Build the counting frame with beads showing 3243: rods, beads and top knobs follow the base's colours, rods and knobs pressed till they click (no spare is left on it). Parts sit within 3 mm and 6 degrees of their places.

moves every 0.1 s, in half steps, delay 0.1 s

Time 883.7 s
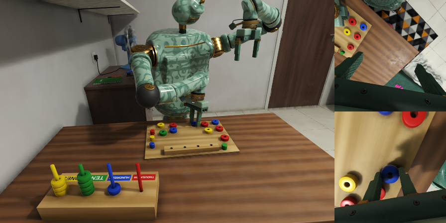C525 R528617456490599491441501580034e480563413 L591540474501600499588500548110e643507519

R472492453500500500500
R457484426
R445476407500502500500
R438468397
R437464395498502501500
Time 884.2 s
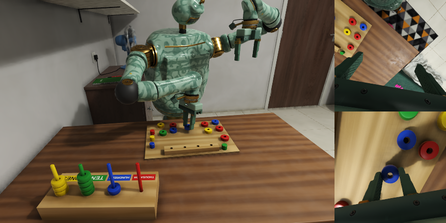C525 R515611436490599492441501581034e456554410 L591540474501600499588500548110e643507519

R437462395499504503500
R437462395499506503500
R439460394
R440458396500504500500
R437456395500506500500
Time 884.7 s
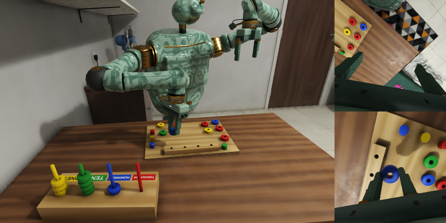C525 R495598406490599492445501584034e434543416 L591540474501600499588500548110e643507519

R439456394498506501500
R439456394498506501500
R439456394498506501500
R439456394
R439456394499504503500
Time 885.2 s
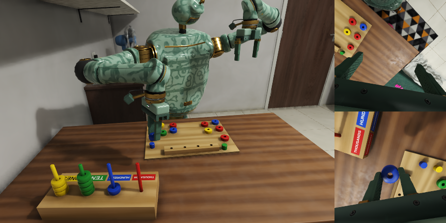C525 R479586382490599492449501586034e426536419 L591540474501600499588500548110e643507519

R439458394499504503500
R441460394498504501500
R441464396
R447472406498502501500
R462486429
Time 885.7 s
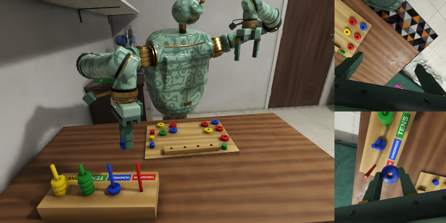C525 R462575356490599493451501587034e433531416 L591540474501600499588500548110e643507519

R478498451
R489502470
R498504484
hold
R502502493
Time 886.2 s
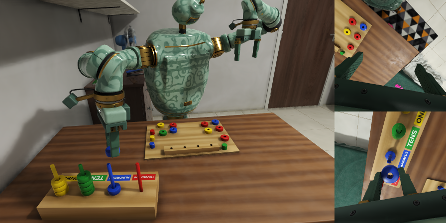C525 R458574350489599492452501587034e437531414 L591540474501600499588500548110e643507519

hold
hold
R486514486
R473524478
R481526481
R493524487
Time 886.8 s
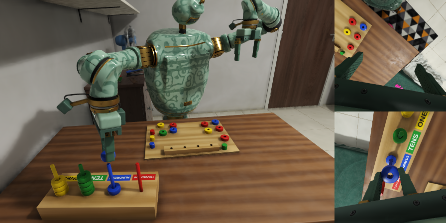C525 R454578348489599493451501587034e437532414 L591540474501600499588500548110e643507519

R502522493
R502522493
R502524493
R500528494
R500536494
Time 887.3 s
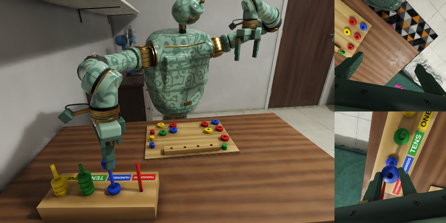C525 R454584348488599492451501587034e436535414 L591540474501600499588500548110e643507519

R502544493
R502558493
R502568493
R502564493e466510517
R500550494
